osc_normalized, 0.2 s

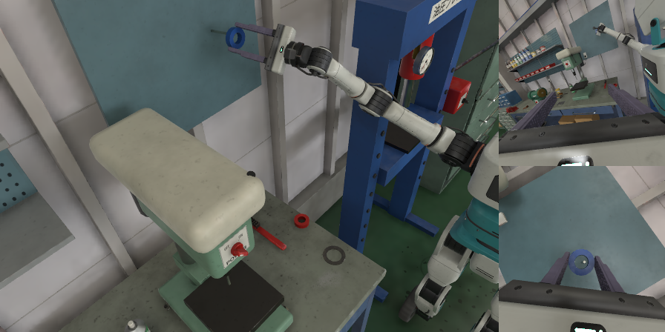R 438 -822 1613, 33 -93 14, -62 -10 78, 61. L 362 350 1336, 37 -93 -7, -91 -35 -23, 128. Camera 1128 3 2107, -46 -56 -69, -71 70 -10

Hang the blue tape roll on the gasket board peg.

[-0.002, -0.116, -0.029, 0.004, 0.000, 0.002, 0.20, 0.000, 0.000, 0.000, 0.000, 0.000, 0.000, -1.00]
